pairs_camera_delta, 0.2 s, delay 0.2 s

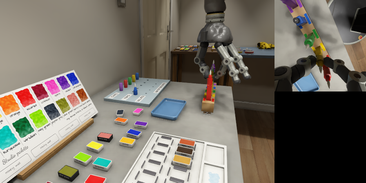R 275 -67 685, 7 95 30, 59 20 -78, 13, tips 0 -20 175, 30 109 170, 0 16 177, -30 105 171. Base. Camera 302, -4 -94 -34

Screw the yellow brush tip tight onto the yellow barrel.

position x=+0 y=+1 z=+0 rotation rx=+1.2 ry=+30.6 rz=+11.1 grip=-13 thumb thumb_x=+0 thumb_y=+7 thumb_z=-2 index index_x=+0 index_y=-8 index_z=+4 middle middle_x=+0 middle_y=-11 middle_z=-4 ring ring_x=+0 ring_y=-7 ring_z=+4 | base forward=+0 left=+0 turn_left=+0.0
